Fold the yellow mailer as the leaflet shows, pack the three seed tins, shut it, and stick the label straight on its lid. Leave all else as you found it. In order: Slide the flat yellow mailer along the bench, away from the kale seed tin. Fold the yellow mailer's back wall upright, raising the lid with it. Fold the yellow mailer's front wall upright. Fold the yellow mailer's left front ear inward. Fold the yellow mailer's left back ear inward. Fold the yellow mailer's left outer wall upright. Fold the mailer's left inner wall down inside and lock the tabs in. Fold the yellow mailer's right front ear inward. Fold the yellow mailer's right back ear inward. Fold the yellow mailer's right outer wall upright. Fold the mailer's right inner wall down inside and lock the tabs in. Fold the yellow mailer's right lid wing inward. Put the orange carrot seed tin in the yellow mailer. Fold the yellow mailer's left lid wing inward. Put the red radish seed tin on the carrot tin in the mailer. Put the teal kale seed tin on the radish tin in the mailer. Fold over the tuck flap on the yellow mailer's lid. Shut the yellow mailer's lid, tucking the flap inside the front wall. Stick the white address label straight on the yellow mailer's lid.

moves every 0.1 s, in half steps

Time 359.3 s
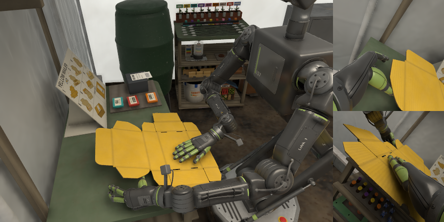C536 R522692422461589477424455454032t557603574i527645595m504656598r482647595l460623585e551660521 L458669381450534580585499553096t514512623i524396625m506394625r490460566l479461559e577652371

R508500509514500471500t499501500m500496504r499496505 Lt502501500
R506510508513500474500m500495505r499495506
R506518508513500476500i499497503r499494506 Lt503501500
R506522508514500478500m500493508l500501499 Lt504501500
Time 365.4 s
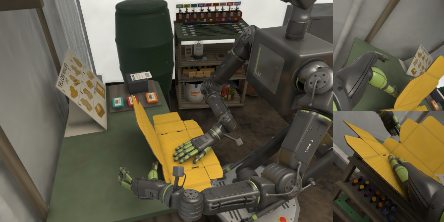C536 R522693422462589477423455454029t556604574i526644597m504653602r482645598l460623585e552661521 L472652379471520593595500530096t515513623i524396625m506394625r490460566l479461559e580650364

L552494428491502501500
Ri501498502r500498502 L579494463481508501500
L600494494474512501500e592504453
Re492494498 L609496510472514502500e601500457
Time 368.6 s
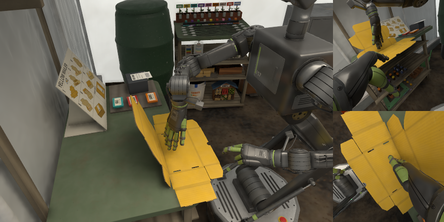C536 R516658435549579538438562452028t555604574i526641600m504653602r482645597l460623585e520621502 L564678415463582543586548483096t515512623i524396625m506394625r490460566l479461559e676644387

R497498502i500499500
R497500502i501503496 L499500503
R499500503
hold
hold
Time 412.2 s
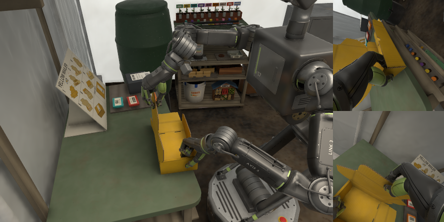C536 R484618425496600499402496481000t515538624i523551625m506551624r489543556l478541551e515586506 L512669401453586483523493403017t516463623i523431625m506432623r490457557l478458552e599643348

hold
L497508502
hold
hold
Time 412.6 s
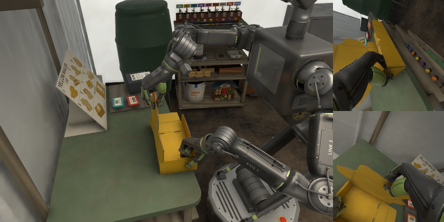C536 R484618425496600499402496481000t515538624i525551625m506551624r489543556l478541551e515586506 L511669401452586483523493403017t515463623i523431624m506432623r490457556l478458551e598644348

hold
hold
hold
Lt500472487i499516496r500500499l500500499
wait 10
Rt502520492
hold
Lt499472487m500509496
hold
Lt498475489i499513497m500508497
L498514501t497481492i500510498m500505498
L498520501t497485495i500508499m500503499
L500526500t496488495i500506499m500501499
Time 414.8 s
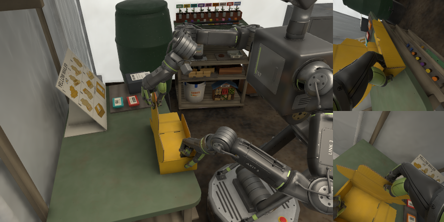C536 R484618426496600499402496481000t515538624i525551625m506551624r489543556l478541551e515586507 L511669401452586483523494403017t514464624i524431625m506432623r490457556l478458551e599644349

L500530500t502487496i499506499m500499501
L499530498t505488496i499506499m500499501
L499530498t505489497i500506499m500499501
L501528497t504490497
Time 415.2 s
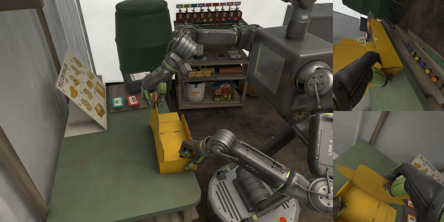C536 R484618426496600499402496481000t516538624i525551625m506551624r489543556l478541551e515586506 L511672401452586483523494403022t512466624i523428625m506429624r490457556l478458551e599645349

L501524497i500507499
Lt504490497m500500501
Li500507500
Lt503491497
Lt503491498
L503520498i500507499
hold
L500500500500500500500
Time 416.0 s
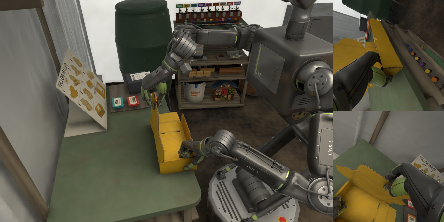C536 R484618426496600499402496481000t516538624i525551625m506551624r489543556l478541551e515586506 L511673401452586483523494403023t513466624i523427625m506429625r490457555l478458551e599645349

hold
Rt502520491i496489495
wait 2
L501498502500500500500
hold
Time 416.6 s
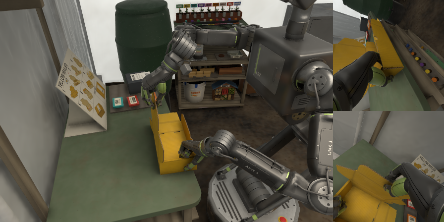C536 R484619425496600499402496481000t515538623i524551625m506551624r489543556l478541551e515586506 L511672401452586484523495403023t514466624i524427625m506428625r490457556l478458551e599645349

hold
hold
L501498502
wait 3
Lt501492498i499506499m500500499
Lt500497499i500502500m500500499
Lt500501500i500499500m500499500
Lm500500501
Lt500499500
Lt500499500i500501500m500502500
hold
hold
Li500502500
Lt501498500m500502500
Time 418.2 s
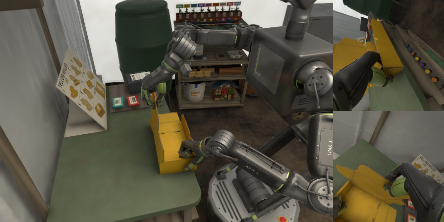C536 R484619425496600499402496481000t515538623i524551625m506551624r489543556l478541551e515586506 L511672401452586484523495403025t513468624i524426626m506429625r490457556l478458551e599645349

L502498503497500499500
L504498502494500499500t501498499
hold
L501498502t500497499
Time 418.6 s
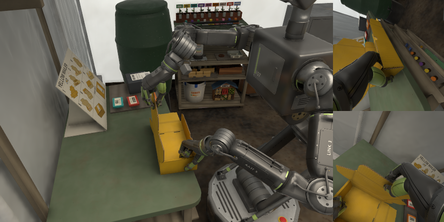C536 R484619425496600499402496481000t516538623i524551625m506551624r489543556l478541551e515586506 L511672401453586482523493403024t514467624i524426626m506429625r490457556l478458551e599644349

Lm500502499
Li500502499
R494502502500502500500 L503500501t500497499
R488502501 L506502498
R486502500502504499500 L506494498t500497499
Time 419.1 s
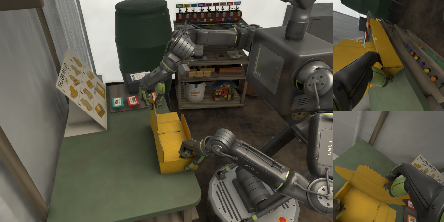C536 R482619425496600499402496482000t516538623i524551625m506551624r489543556l478541551e515586506 L511672401453586482523493403024t514467624i524426625m506429625r490457556l478458551e599644349

R484502501 L504486499i500503500
R490502502500502500500 L502486499
R495502503 L500490500m500503499
L501498502i499504500
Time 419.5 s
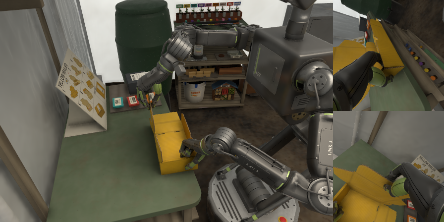C536 R480619424497600499401497483000t516538623i524551625m506551625r489543556l478541551e516586505 L512670401453586482523492403023t514466624i524426626m506429625r490457556l478458551e599644348

L501506502t500498500
L501512502
L501514502m500502500
L501518502
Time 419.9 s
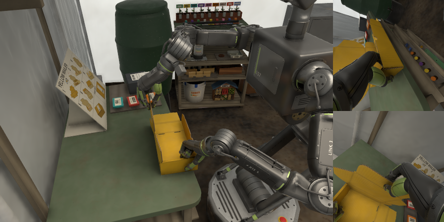C536 R480619424497600499401496483000t516538623i524551625m506551625r489543556l478541551e516586505 L512672401452586482523493403023t513467624i523427626m506430624r490457556l478458551e599644349

L500522500
L502520499
L503520498
L503520498
Lt501496499i501502499
L503520498m500501500
Lt501495499r500501502
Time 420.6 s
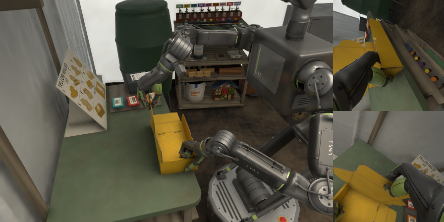C536 R480619424497600499401496483000t516538623i524551625m506551625r489543556l478541551e516586504 L511673401452586483523493403024t513468624i524427625m506430625r489457555l477458551e600645349

hold
hold
L501514497t502492498i499503500m500502500r501503512l501503509
L497508495498502497500t504481493i499509498m500508498r501503509l501502507
L492502496t505469486i498516496m499514495r500501505l501500503
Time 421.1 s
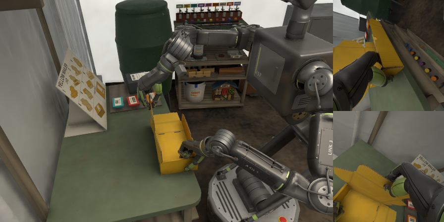C536 R480619424496600499401496483000t516538623i524551625m506551625r489543556l478541551e516586504 L511672401452586483522493403022t515466624i524428625m506430625r490459559l478461557e599644349

L489498495499502498500t504467485i498517496m499516494r500499500l501499498
L491494497t503468485r500499499
L492488498500502500500r500499498l501499498
L493484500500502500500l500499498
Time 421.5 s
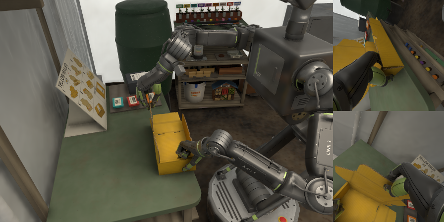C536 R480619424497600499401496484000t516539623i524551625m506551625r489543556l478541551e516586505 L509671400452586483520492402017t516465624i523432625m506433624r490457557l479459554e597644349

Lr500499499l500499498
L499492503
Lt501469485i499511497l500499498
L499494503
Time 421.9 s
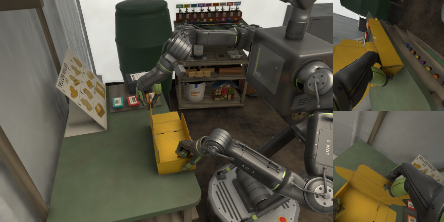C536 R480619425496600499401496484000t516539623i524551625m506551625r489543556l478541551e516586505 L509671399453587483520492402015t516464624i524433625m506435624r490456556l478458552e596643349

hold
hold
Lt499470485
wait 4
L501496504
Rt501519492i497490496
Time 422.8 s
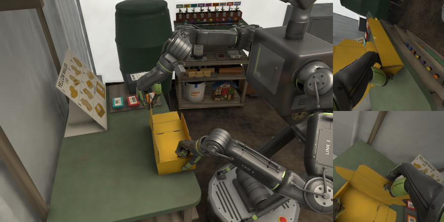C536 R480619425496600499401496484000t515539623i524551625m506551625r489543556l478541551e516586505 L508671400453586483520492402014t516463624i524433625m506435624r490456556l478458551e596643349

Lt498470485
L502494503
hold
hold
Lt497470485m500511496
hold
hold
hold
Lt496471485
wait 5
Lt495471485
hold
hold
